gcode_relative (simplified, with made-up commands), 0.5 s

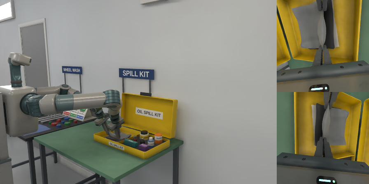R 685 -261 53, 37 24 -90, 93 -10 36, 3. L 702 -120 46, 38 -8 -92, -93 -3 -37, 4. Base. Camera -503 -1559 697, 73 66 -16, 67 -74 -1

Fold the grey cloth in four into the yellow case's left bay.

T1 G91 G1 X-2.8 Y0.2 Z-3.1 A0.0 B0.0 C0.0 S0.0
T2 G91 G1 X-2.1 Y-0.2 Z-2.4 A0.0 B0.0 C0.0 S0.0
